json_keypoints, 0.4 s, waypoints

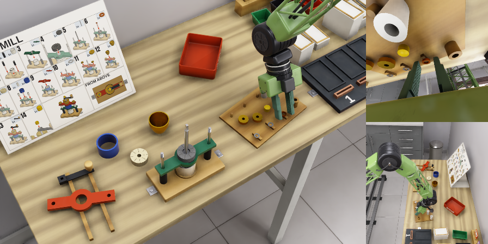R 739 -181 16, -39 25 -88, -54 -84 0, 30. Base. Camera 576 704 1099, 30 -53 -79, -87 -50 1
{"arm": {"points": [786.6, -211.0, 122.7, 752.9, -159.8, 16.4, 725.7, -202.4, 16.5]}, "base": [0.0, 0.0, 0.000]}

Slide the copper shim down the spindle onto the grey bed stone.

{"arm": {"points": [786.3, -210.9, 121.8, 750.2, -164.1, 15.4, 728.4, -198.2, 15.5]}, "base": [0.1, 0.0, 0.000]}
